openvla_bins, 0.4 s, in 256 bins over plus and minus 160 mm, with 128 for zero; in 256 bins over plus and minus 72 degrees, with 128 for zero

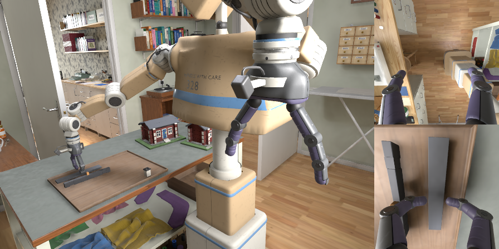R -514 222 1231, 5 95 30, -67 -19 71, 35, tips 0 -26 130, 0 25 131. L 128 54 398, 5 95 30, -71 -17 68, 126, tips 0 75 146, 0 -74 147. Base. Camera 575, -5 -95 -30

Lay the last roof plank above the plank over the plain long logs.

129 138 131 128 128 128 70 128 128 128 128 128 128 128 128 128 128 128 128 255 128 128 128 128 128 128 128 128 128
